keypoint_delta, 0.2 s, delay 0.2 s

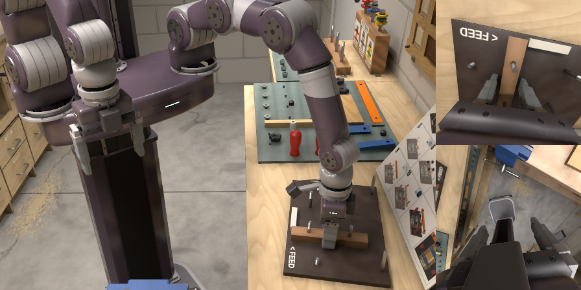R -218 468 699, 0 100 0, -85 0 -53, 94. L 220 740 753, 0 100 0, 20 0 98, 46. Base. Camera 1630, -2 54 84, 100 4 0

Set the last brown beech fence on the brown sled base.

R500500500 L501482503 B500500500
